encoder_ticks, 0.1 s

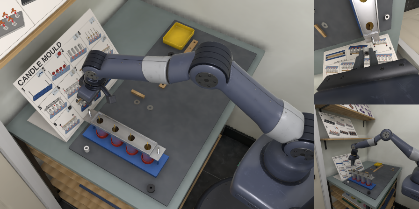R joints -22 60 44 -4 62 14, 695 237 177, 26 4 -97, -15 99 0, 17. Torso joints 588. Base. Camera 102 642 1166, 34 -44 -83, -79 -62 1
1802,2730,2544,2004,2751,2210,17,588,0,0,2048

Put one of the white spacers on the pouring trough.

1778,2733,2529,1994,2766,2252,11,588,0,0,2048
